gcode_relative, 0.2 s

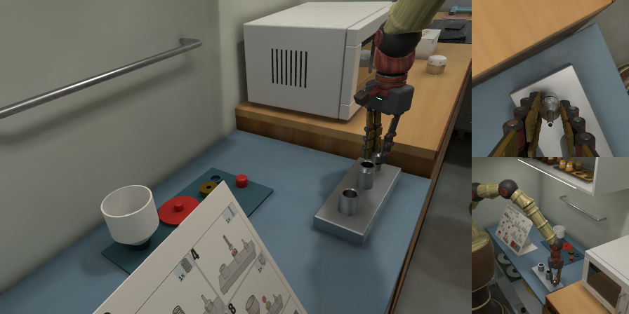R 278 -616 84, -1 0 -100, -76 65 1, 24. Base. Camera 339 135 524, 34 -78 -53, -93 -35 -8

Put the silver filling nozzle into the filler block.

G91 G1 X0.4 Y0.1 Z-0.2 A-0.2 B0.0 C-22.4 S18.9
